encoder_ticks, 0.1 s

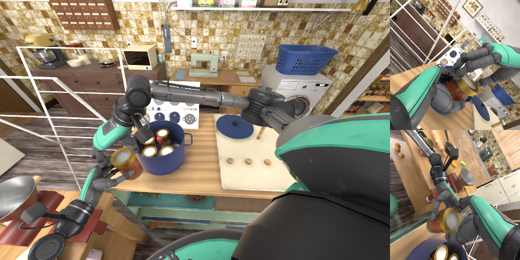R joints 72 38 -69 116 79 -67 -15, 396 19 270, 18 -3 -98, 8 100 -2, 61, tips 14 9 124, 24 85 126, 7 84 126, -10 43 56, -22 42 51. L joints -15 26 -15 126 67 -25 39, 391 20 223, 13 -98 -13, -99 -13 0, 57, tips 16 -12 124, 21 -84 126, 4 -84 125, -12 -83 121, -27 -79 109. Torso joints 394. Base. Head -32 42. Camera 77 -44 598, 62 -39 -68, -52 -85 1
2872,2479,1258,3364,2951,1286,1878,61,14,9,124,24,85,126,7,84,126,-10,43,56,-22,42,51,1872,2343,1872,3481,2805,1767,2497,57,16,-12,124,21,-84,126,4,-84,125,-12,-83,121,-27,-79,109,394,0,0,2048,1689,2530

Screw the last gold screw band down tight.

2887,2459,1225,3451,2703,1202,2324,46,17,43,117,23,67,124,7,67,122,-10,43,56,-22,42,51,1871,2342,1872,3481,2804,1769,2496,42,17,-56,110,20,-57,121,4,-70,122,-12,-77,121,-27,-79,109,394,0,0,2048,1690,2529
